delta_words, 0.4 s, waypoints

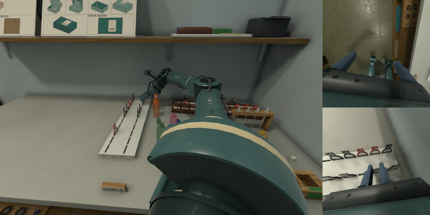R -111 347 737, -70 69 16, 7 -16 98, 20. L -518 160 -53, 0 100 0, 39 0 92, 110. Base. Head -67 29. Camera 407, 0 49 87, 100 0 0

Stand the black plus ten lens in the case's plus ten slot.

R up 9 close 3 B500500500
